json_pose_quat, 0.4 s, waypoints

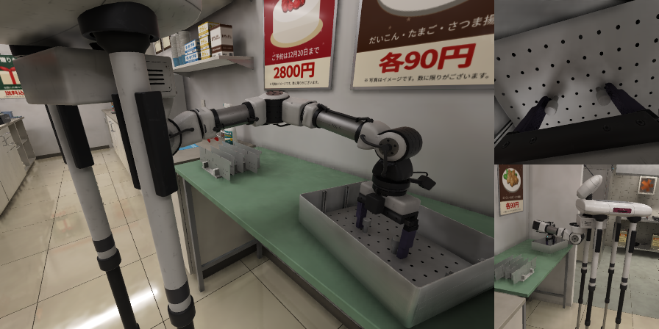R 425 -515 28, 0 1 -100, -63 -78 0, 105. Base. Camera -109 -502 376, 79 52 -33, 54 -84 -4
{"arm": {"position": [0.425, -0.515, 0.028], "rotation": [0.003, -0.943, 0.332, 0.001], "gripper": 0.105}, "base": [0.000, 0.000, 0.000]}

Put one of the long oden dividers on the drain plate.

{"arm": {"position": [0.426, -0.515, 0.029], "gripper": 0.110}}
